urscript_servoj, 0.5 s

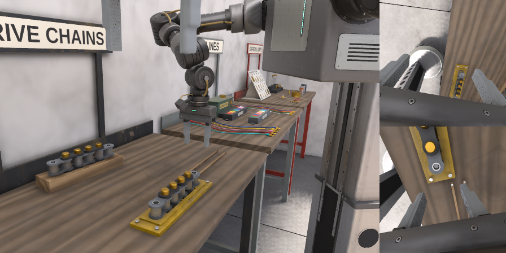R joints 84 17 -116 129 -71 -22 143, 340 -146 153, 1 0 -100, 83 -55 0, 60. L joints 140 44 -136 109 -72 30 -164, 481 379 448, -1 0 -100, 77 -64 0, 110. Torso joints 931. Base. Camera 470 760 440, -11 -96 -25, -99 11 3
servoj([1.4641, 0.2995, -2.0195, 2.2462, -1.2475, -0.3827, 2.4927]) # right
rq_move(117) # right
servoj([2.4402, 0.7593, -2.3797, 1.8967, -1.2482, 0.5205, -2.8700]) # left
rq_move(0) # left
set_torso([0.931])
set_base([0.000, 0.000, 0.0000])

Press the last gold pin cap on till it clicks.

servoj([1.4739, 0.3131, -2.0189, 2.2673, -1.2533, -0.3760, 2.4992]) # right
servoj([2.4394, 0.7587, -2.3799, 1.8958, -1.2479, 0.5202, -2.8703]) # left
set_base([0.000, 0.000, 0.0002])
